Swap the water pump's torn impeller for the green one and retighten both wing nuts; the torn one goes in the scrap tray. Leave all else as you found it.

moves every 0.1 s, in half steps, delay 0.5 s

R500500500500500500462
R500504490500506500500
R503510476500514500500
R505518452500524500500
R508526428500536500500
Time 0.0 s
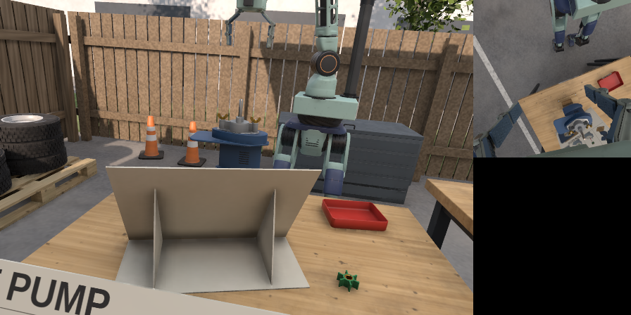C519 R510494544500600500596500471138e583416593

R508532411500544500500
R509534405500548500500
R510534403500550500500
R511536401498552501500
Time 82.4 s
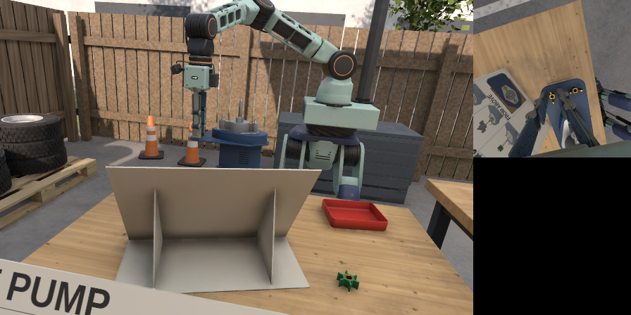C519 R476556465500600500517500599025e517466540

R539444509500500500540e519460523
R554436518500500500538e527450535
R565434520e534444535
R579452511e536448526
R584478502e530460518
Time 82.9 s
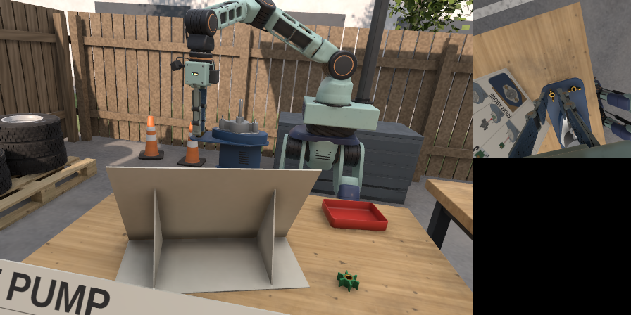C519 R476552466500600500517500599026e518464540

R580504495e520474508
R565524491e510488497
R541538493e499502496
R518542497
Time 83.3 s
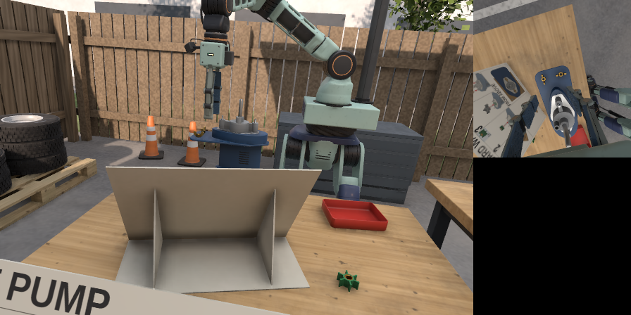C519 R489537469499600500516500599074e526450548

R503540500
R500530500
R500516500
R500506500
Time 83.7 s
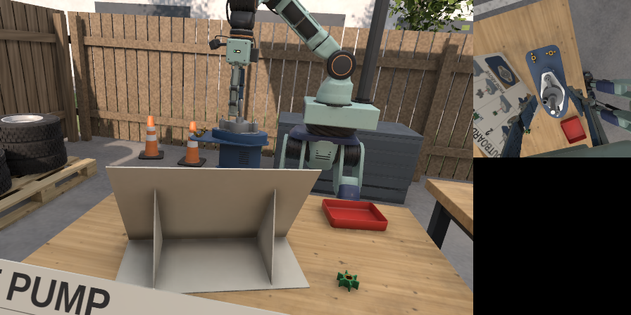C519 R504538468499600500516500599074e529446549

hold
R500500500500500500466
hold
hold
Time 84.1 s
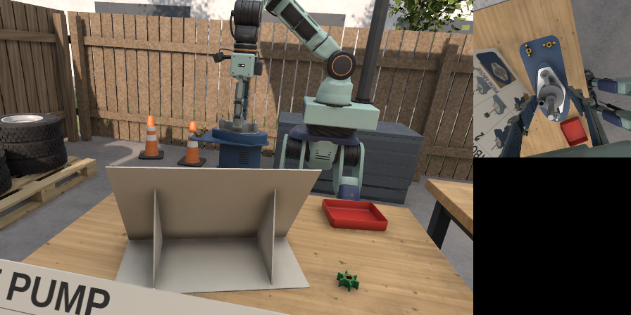C519 R506546467500600501516499599074e527449547

hold
hold
hold
hold
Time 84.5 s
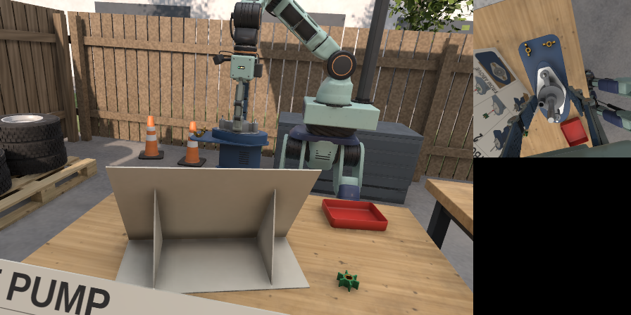C519 R506547467500600501516499599072e527449547

hold
R500482503
R500460503
R501436502
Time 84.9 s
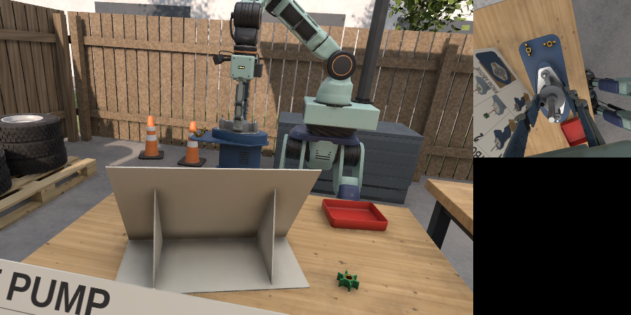C519 R506547467500600500516500599056e527449547

R500420503e520476511
R497412502e522476511
R491416504e519480506
R465436513
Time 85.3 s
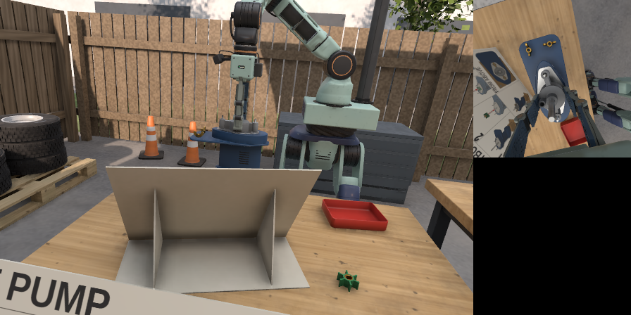C519 R506545467500600500516500599056e528447548

R438462517
R413490522
R402506528
R400526529e464542501
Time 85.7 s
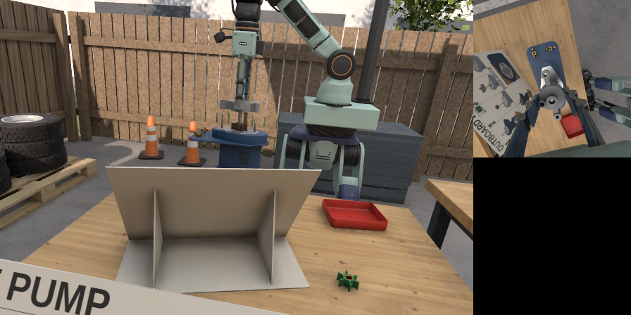C519 R506530467500600500516500599056e532443549

R405542528e463548499
R411558524500500503500e465550495
R416566523e467552494
R420570522e467554491
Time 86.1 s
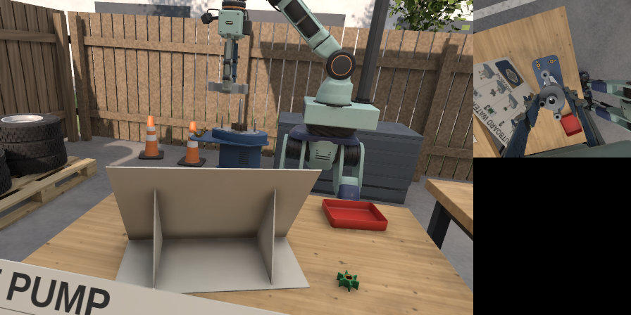C519 R494521471500600500516499599056e531444550

R420574522
R428576519
R438574517
R461580510
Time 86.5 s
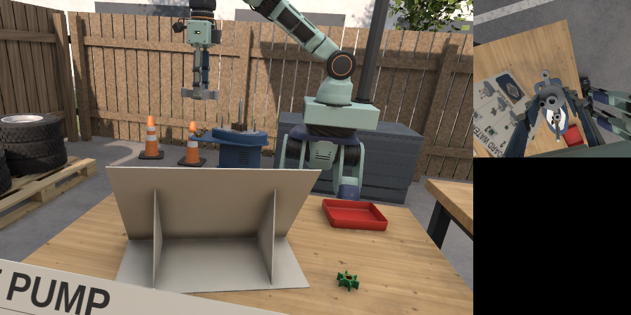C519 R473529477501600500516499599056e523455549

R481590504
R496600501e485546506
R500606500e483552504
R500610500e486554500
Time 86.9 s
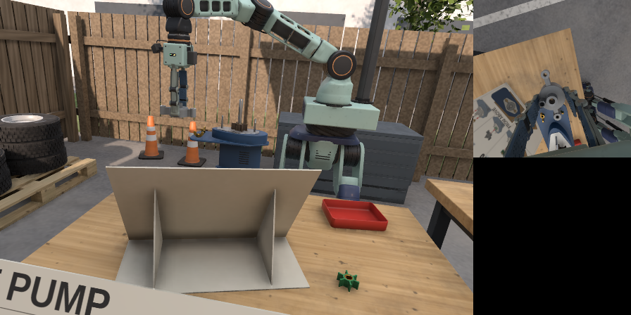C519 R455547483501600500516499599056e515470545

R500608497e487556495
R502608499
R500608500
R500602500
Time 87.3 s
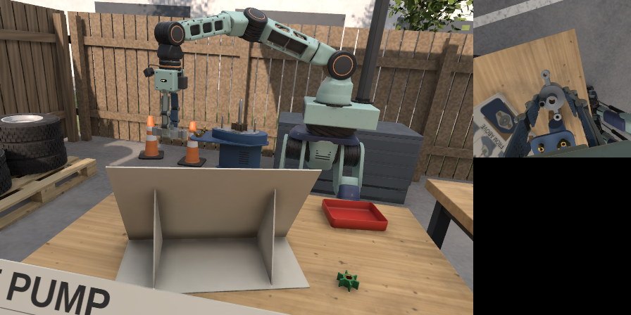C519 R451567484500600501516499599056e511481545

R500592500
R501570502
R500550500e499538498
R500534500e499528498
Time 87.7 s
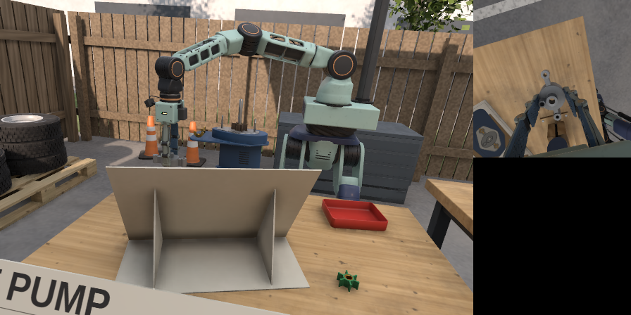C519 R451587484500600501516499599056e509490543

R500528500
R499514498
R500504500500500500518
hold
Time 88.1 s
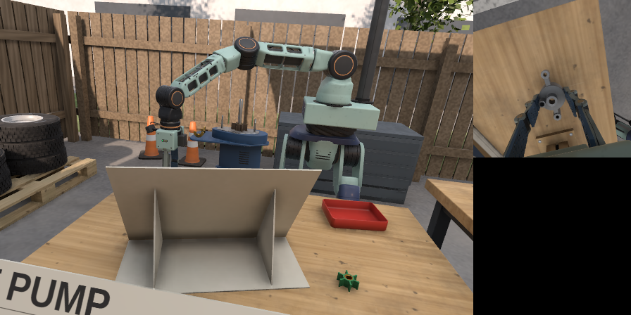C519 R451607484500600501516499599056e508501540

hold
hold
hold
hold
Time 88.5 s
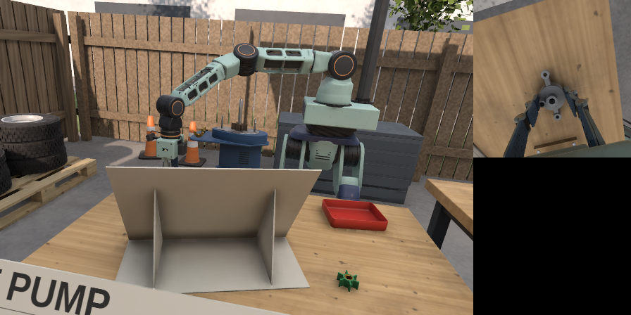C519 R451613484500600500516500599056e508506539

R500482500
R500462500
R501442502
R502428499
R508412497
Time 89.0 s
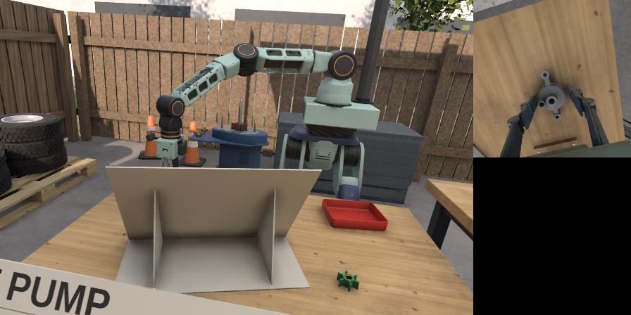C519 R451613484500600500516500599074e508506539

R517404496e506440523
R521398495
R524400493499500498500
R526398492
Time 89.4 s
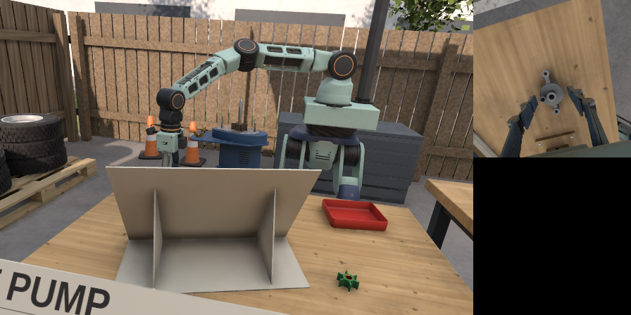C519 R451606484499600501516500599074e508501541

R529398492
R530400491e519444509
R532402490e519450509
R535406490e521450505
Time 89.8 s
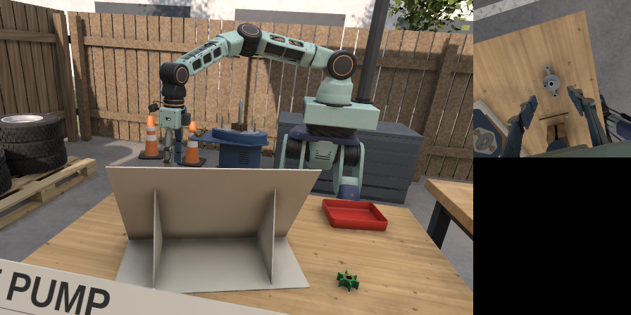C519 R454586483499600500516500599074e509487545

R541414488e524448503
R554424484e525450504
R568428479e528448505
R577432477e531448502
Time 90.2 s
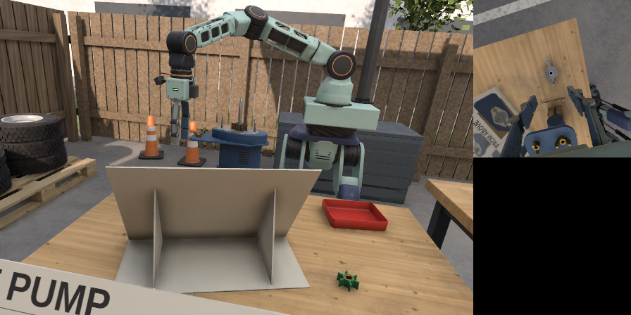C519 R461561481499600500516501599074e515470549

R578436479e533452501
R581436477e533454499
R583440476
R583454476
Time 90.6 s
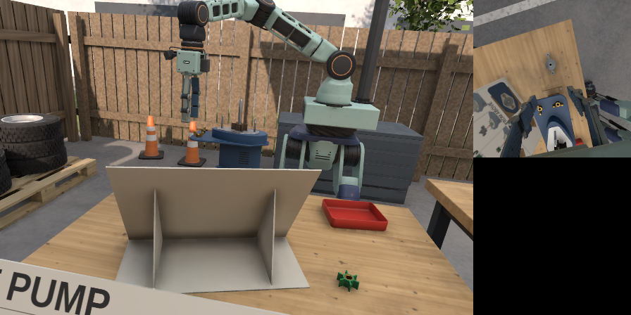C519 R469545478499600499516501599074e519461550

R580470475500500497500
R564484479
R541494488
R520498493
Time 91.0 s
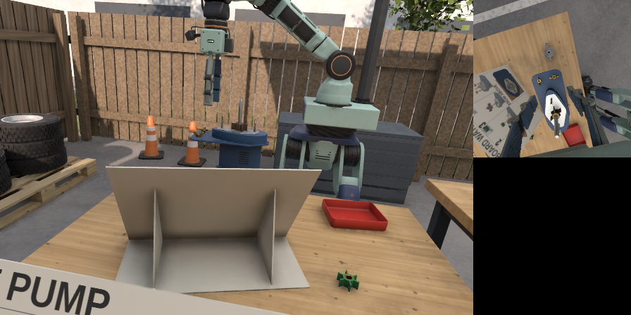C519 R486531473499600500516501599074e527450551

hold
hold
hold
hold
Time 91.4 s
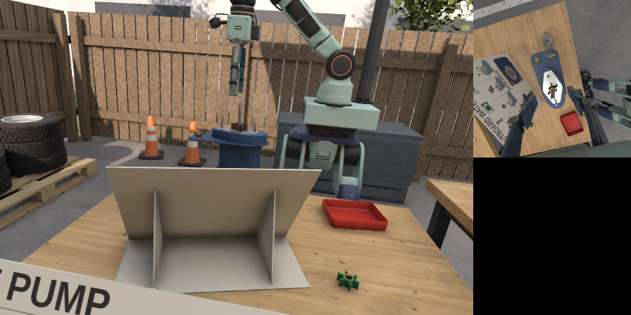C519 R504523468499600500516500599074e534441550

hold
hold
R500514500500484500488e487514502
R502532499502468499500e477524502
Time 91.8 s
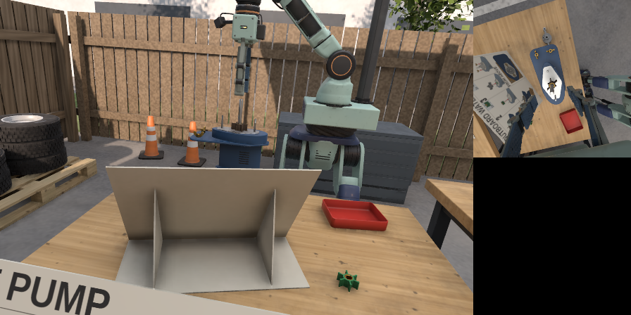C519 R505523467500600500516500599074e534441550

R502556499500448500500e468534503
R502568499500434500500e463542504
R502566499500446500500e468540503
R500558497498464501500e476532500
R502548499498482501500e486522500
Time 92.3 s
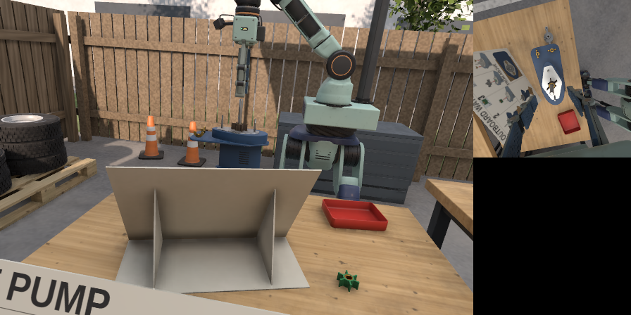C519 R506525467500600500508500600071e533442550

R500540503e489516498
R498532501e492512499
R500526500e493510497
R502514499
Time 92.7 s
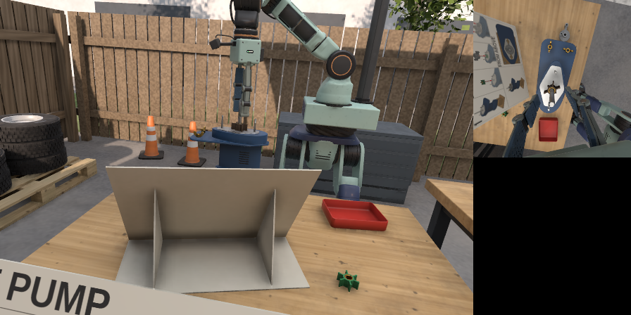C519 R506540467500600500467500594062e525452550

R501504502500500500476
hold
hold
hold
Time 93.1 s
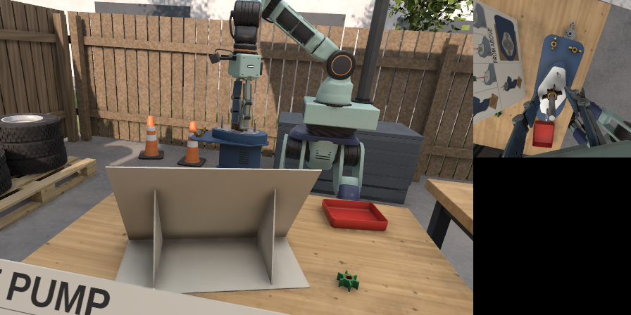C519 R506547467500600500464500593062e523454550

hold
hold
hold
hold
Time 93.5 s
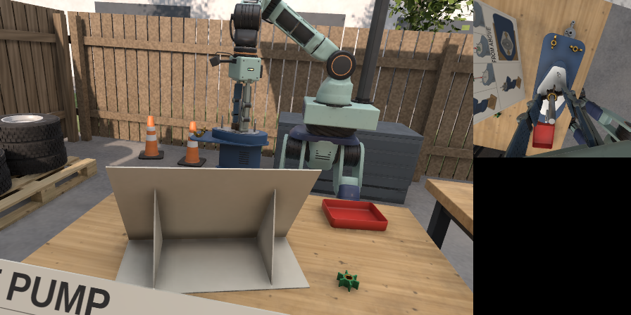C519 R506548467500600500464500593046e523455550

R499482498500500500490
R499462498
R500438500
R499422498
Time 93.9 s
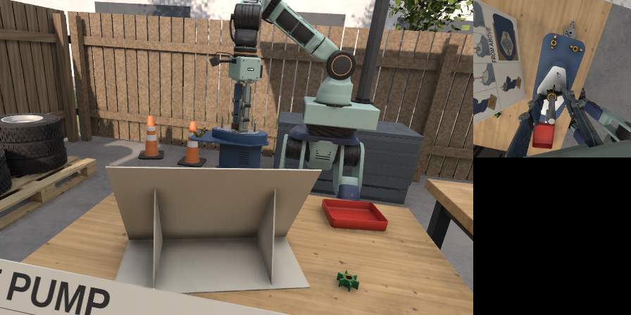C519 R506548467500600500464500593045e523455550

R500416500e520474503
R502420499e518478502
R514436500e517478500
R530458498
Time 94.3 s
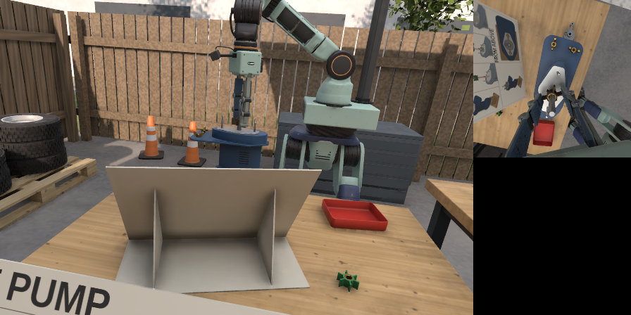C519 R506543467500600500464500593046e524454550

R557482497
R578504496
R589528498
R591548497e509490496
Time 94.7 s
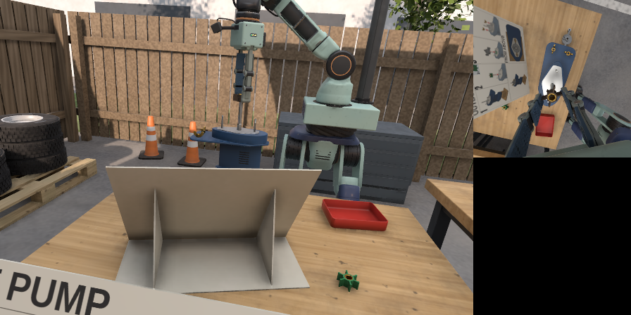C519 R506525467500600499464501593046e528448552

R584562497e502498489
R581568497e499500481
R581572497e499502474
R579574498e499504467
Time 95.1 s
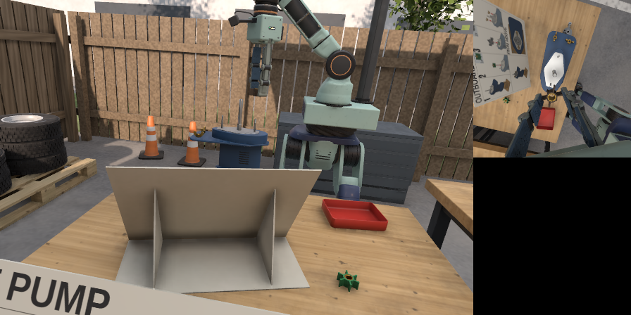C519 R522524466500600500464500593046e534441552

R578574499e498506460
R574572497e498506452
R577574497e500510444
R577574497e502512437
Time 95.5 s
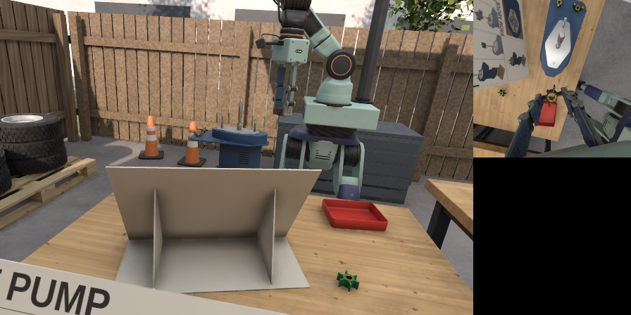C519 R538537465500600500464500593046e534440549

R577572497e505516431
R577572497e507520424
R575572499e511524419
R575572499e516528415
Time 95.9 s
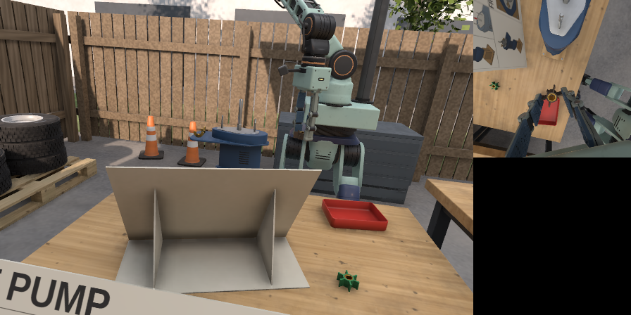C519 R555553464500600500464500593046e534441540

R577574497e521534409
R575572499e527538410
R572568498e530540415
R567564497e532546421
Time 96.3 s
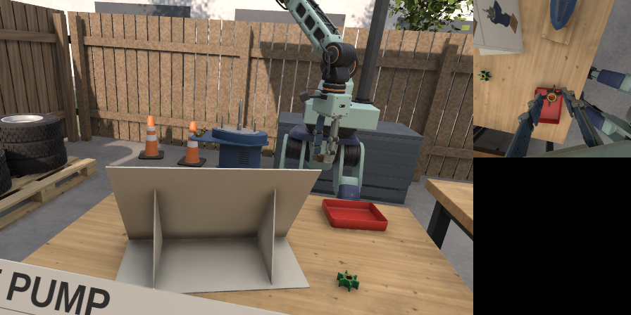C519 R571569464500600500464500593046e535445525

R550548499
R532530500
R514514500
R506504498502500499500
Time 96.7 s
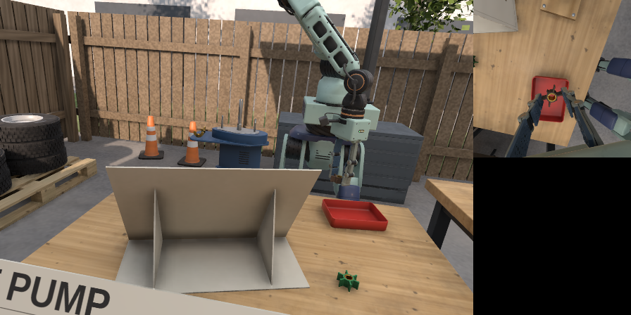C519 R587586463500600500464500593046e539452505

hold
hold
hold
hold
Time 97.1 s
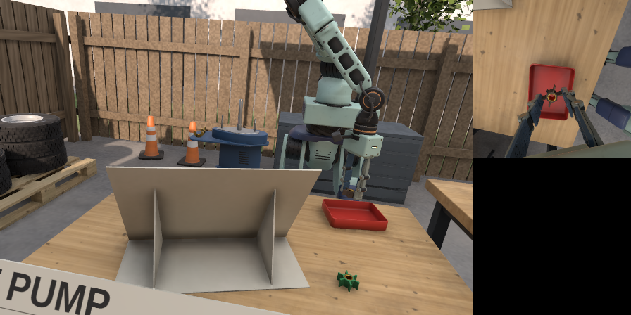C519 R597595462500600500464500593046e545460491

hold
R506516498498500501500
R512534496497500500500
R514550495
R512558496e506550464
R509552499e504546470
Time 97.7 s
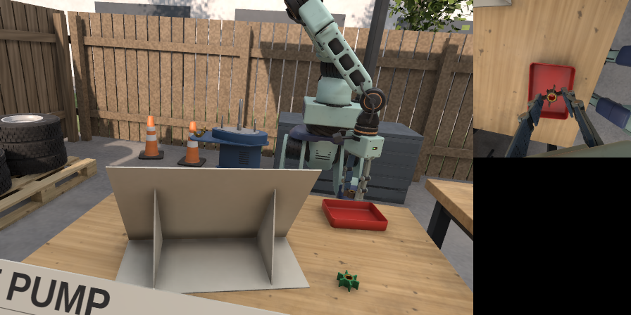C519 R597595462500600501464499593046e545461491

R503540500e502536482
R500530500e501526487
R500524500e500522490
R500514500
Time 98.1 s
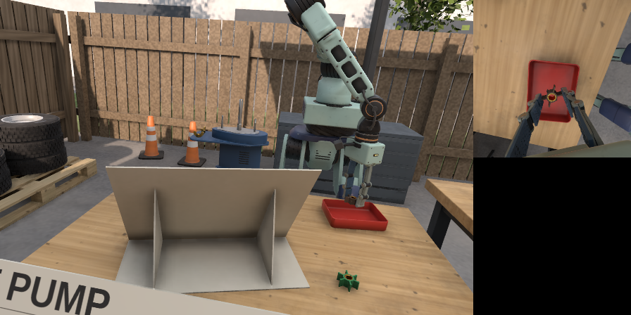C519 R599603462500600500464500593046e547468484

R500504500500500500513
R500500500
hold
hold
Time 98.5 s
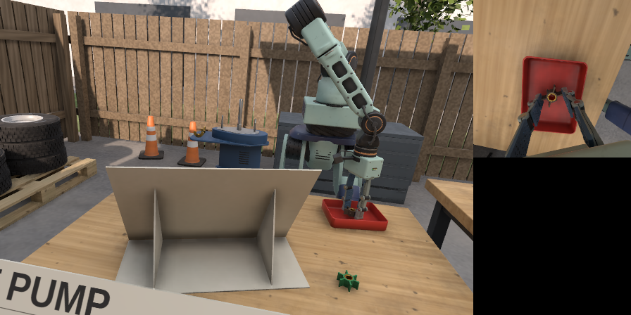C519 R600612461500600500464501593046e547475481

hold
hold
R500480500
R500460500501500502504
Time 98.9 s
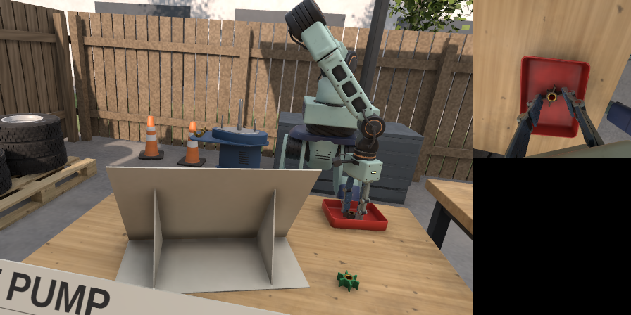C519 R600613461500600499464501593053e547475480

R500448500
R498448497500502500500
R492458481500508500500e492474523
R487474460500516500500
R478480435502526499500
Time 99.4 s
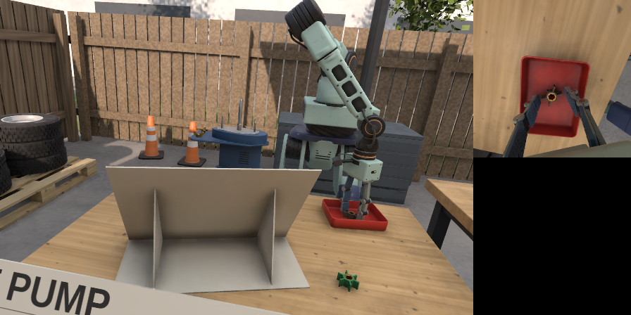C519 R600610461500600500464500593059e548472482

R469474414500536500500
R465472405500540500500e493508500
R464470398500540500500e494518495
R464472398500540500500e499520488
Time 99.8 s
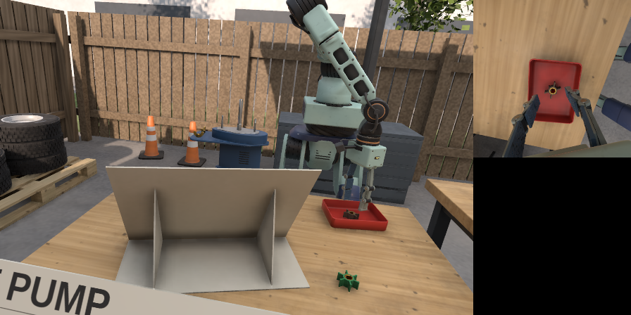C519 R599600459500600499468500595063e547465486

R464470398498542501500e507518483
R464470401498542501500e512520479
R464470398498542501500e517524476
R463472399498542501500
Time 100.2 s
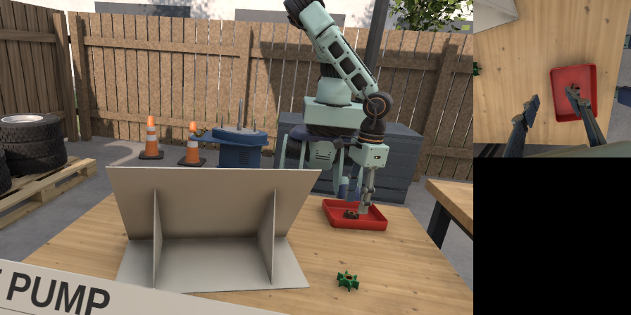C519 R592595440500600500494500600063e545467486

R464472398498542501500
R464484401498540501500
R466504407498538501500
R476542431498528501500
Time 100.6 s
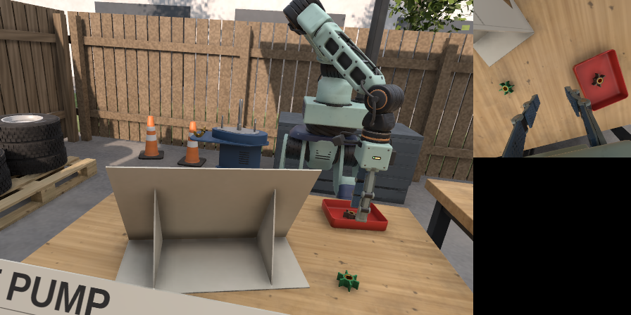C519 R584588418500600501526499597063e548472482

R485572462497514502500e519568472
R493572483497506502500
R498550494
R499524498
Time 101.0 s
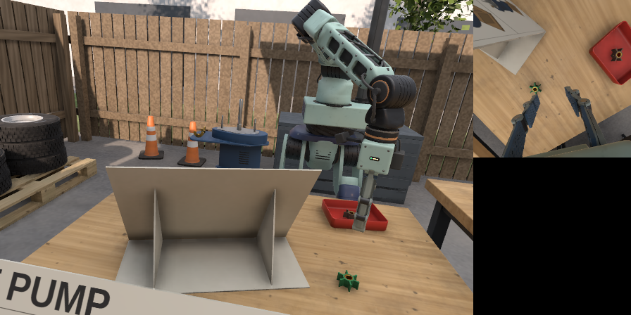C519 R576584397500600501554499584063e555482473

hold
hold
R500500500
hold
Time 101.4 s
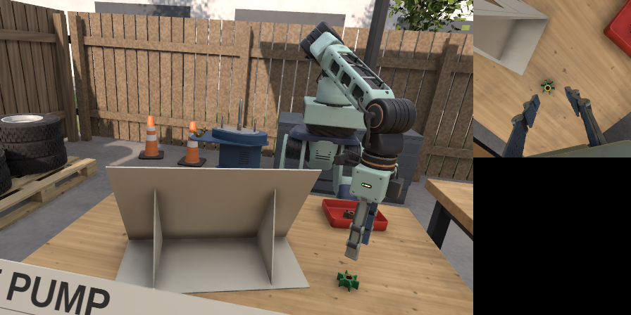C519 R573596390500600501563499578063e559493469

hold
hold
R497514495500524500500
R493530493500550500500
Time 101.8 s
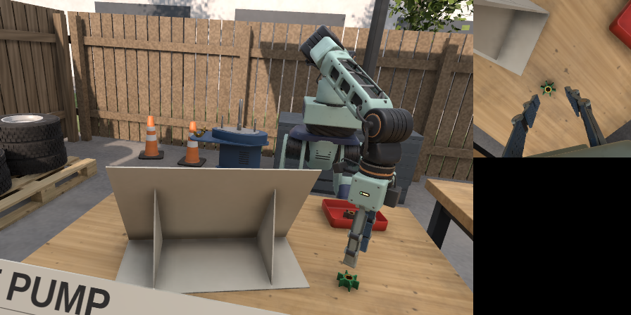C519 R573598390500600500562500578063e559494469

R491546491500564500500
R490552490499564498500
R494546492499544498500
R498536497500516500500
R500528500
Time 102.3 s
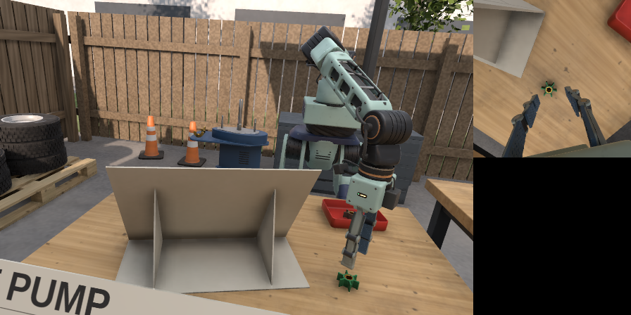C519 R573600389500600500572500570063e559494468

R500524500
R500516500
R500506500500500500477
hold
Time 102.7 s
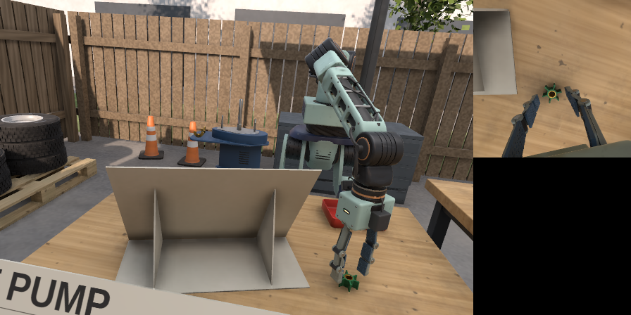C519 R571611387500600500592500538063e563503466

hold
hold
hold
hold
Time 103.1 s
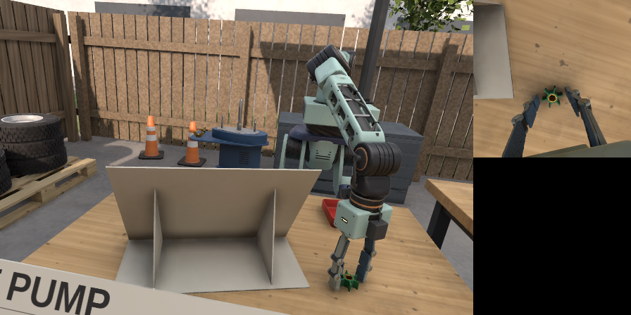C519 R571614387500600500592500539063e564505466

hold
R500498500500500500497
hold
R500500500500500500496
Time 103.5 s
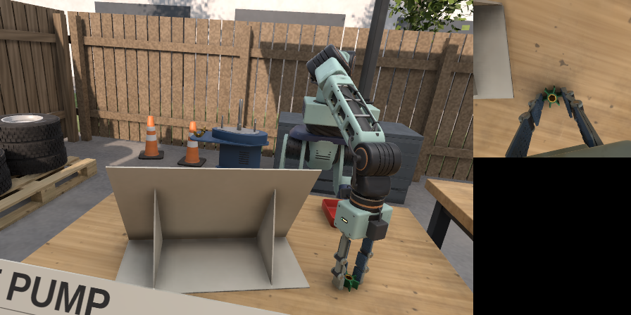C519 R571614387500600500592500539042e564505465

R500500500500500500490
R500500500500500500510
hold
hold
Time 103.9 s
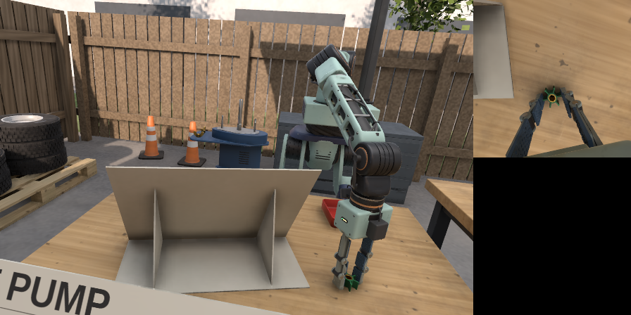C519 R571614387500600500592500539041e564505465

R500500500500500500520
hold
hold
hold
